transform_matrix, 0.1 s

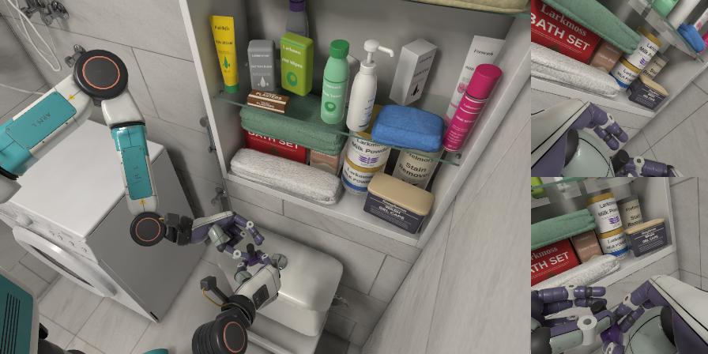R 507 31 1026, -1 82 -57, 100 1 0, 19, tips 15 31 121, 24 65 123, 5 64 123, -8 29 64, -16 31 56. L 510 44 1066, 56 -77 -33, -77 -62 15, 34, tips 15 -23 121, 24 -72 123, 6 -72 123, -9 -31 78, -18 -32 71. Camera 465 -319 1755, 16 61 -78, 94 -32 -6
right matrix: -0.004 1.000 -0.011 0.507 0.575 0.011 0.818 0.031 0.818 -0.003 -0.575 1.026; gripper: 0.019; thumb: 0.015 0.031 0.121; index: 0.024 0.065 0.123; middle: 0.005 0.064 0.123; ring: -0.008 0.029 0.064; little: -0.016 0.031 0.056
left matrix: 0.317 -0.769 0.556 0.510 -0.166 -0.622 -0.765 0.044 0.934 0.150 -0.325 1.066; gripper: 0.034; thumb: 0.015 -0.023 0.121; index: 0.024 -0.072 0.123; middle: 0.006 -0.072 0.123; ring: -0.009 -0.031 0.078; little: -0.018 -0.032 0.071

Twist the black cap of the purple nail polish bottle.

right matrix: -0.004 1.000 -0.011 0.507 0.575 0.011 0.818 0.031 0.818 -0.003 -0.575 1.027; gripper: 0.003; thumb: 0.017 0.057 0.109; index: 0.022 0.051 0.119; middle: 0.005 0.049 0.117; ring: -0.008 0.029 0.063; little: -0.016 0.031 0.057
left matrix: 0.295 -0.891 0.345 0.511 -0.197 -0.410 -0.891 0.046 0.935 0.194 -0.297 1.067; middle: 0.006 -0.073 0.123
